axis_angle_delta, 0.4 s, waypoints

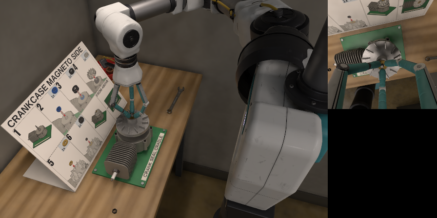R 382 -215 160, 1 -1 -100, -64 -77 0, 11, tips 0 -11 198, 11 5 199, -10 6 199. Base. Camera 81 346 815, 23 -67 -71, -94 -33 0

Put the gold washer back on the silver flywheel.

position: -0.1 0.0 0.0; gripper: 2.7; thumb: 0.0 -1.1 0.1; index: 0.7 0.5 0.1; middle: -0.8 0.4 0.1
base: 0.0 0.0 0.0
